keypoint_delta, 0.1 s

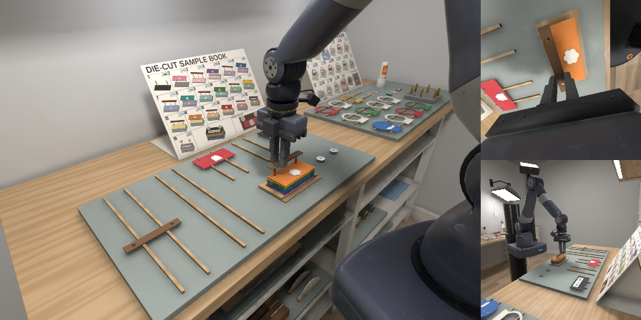R 85 341 593, -1 100 1, 68 1 -73, 17. Base. Camera 428, -1 50 87, 100 2 0

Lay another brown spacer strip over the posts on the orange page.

R500504500504499497497499504 B500500500
